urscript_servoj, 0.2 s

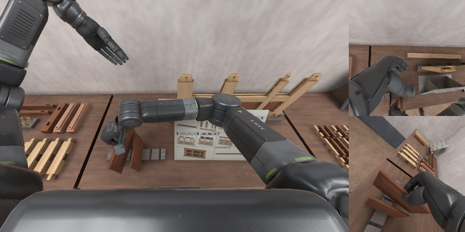R joints 69 -6 -86 98 62 -62 12, 254 236 196, 0 1 -100, -2 100 1, 4, tips 16 37 124, 21 56 126, 4 55 124, -12 53 121, -27 52 109. L joints 87 45 -56 80 97 -97 72, 509 200 438, -35 -67 -65, -78 -18 61, 50, tips 15 -14 125, 21 -79 126, 4 -79 126, -12 -80 122, -27 -82 109. Torso joints 389. Base. Head 0 55. Camera 64 2 672, 57 0 -82, 0 -100 0
servoj([1.1961, -0.1065, -1.5095, 1.7066, 1.0761, -1.0754, 0.2120]) # right
rq_move(245) # right
set_thumb([0.016, 0.037, 0.124]) # right
set_index([0.021, 0.056, 0.126]) # right
set_middle([0.004, 0.055, 0.124]) # right
set_ring([-0.012, 0.053, 0.121]) # right
set_little([-0.027, 0.052, 0.109]) # right
servoj([1.5224, 0.7833, -0.9836, 1.3892, 1.6925, -1.6918, 1.2493]) # left
rq_move(122) # left
set_thumb([0.015, -0.014, 0.125]) # left
set_index([0.021, -0.079, 0.126]) # left
set_middle([0.004, -0.079, 0.126]) # left
set_ring([-0.012, -0.080, 0.122]) # left
set_little([-0.027, -0.082, 0.109]) # left
set_torso([0.389])
set_base([0.000, 0.000, 0.0000])
set_head([-0.0013, 0.9583])

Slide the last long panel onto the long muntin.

servoj([1.3432, -0.1128, -1.5082, 1.7312, 1.1903, -1.0606, 0.2702]) # right
rq_move(255) # right
set_thumb([0.017, 0.055, 0.117]) # right
set_index([0.020, 0.046, 0.121]) # right
set_middle([0.005, 0.051, 0.122]) # right
set_ring([-0.012, 0.050, 0.120]) # right
set_little([-0.027, 0.053, 0.109]) # right
servoj([1.5203, 0.7844, -0.9837, 1.3913, 1.6920, -1.6898, 1.2495]) # left
set_middle([0.004, -0.079, 0.125]) # left
set_torso([0.390])
set_base([0.000, 0.000, 0.0001])
